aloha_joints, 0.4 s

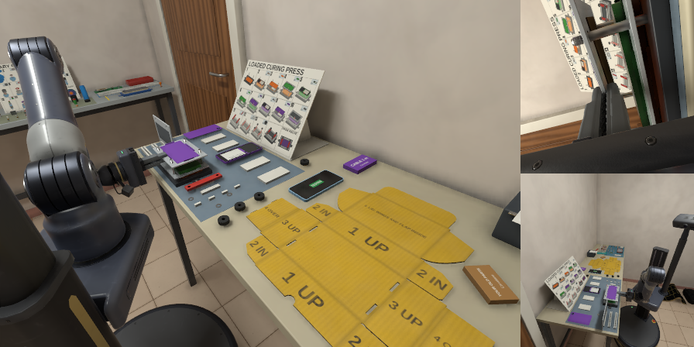R joints -22 58 139 -98 93 -73, 329 -129 66, 51 -86 0, 1 0 -100, 3. Torso joints 455. Base. Camera -473 -384 445, 86 -5 -51, -10 -99 -7
[-0.384, 1.016, 2.423, -1.717, 1.620, -1.272, 0.03, 0.455, 0.000, 0.000, 0.000]

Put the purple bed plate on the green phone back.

[-0.382, 1.033, 2.417, -1.716, 1.627, -1.261, 0.00, 0.456, 0.000, 0.000, 0.000]
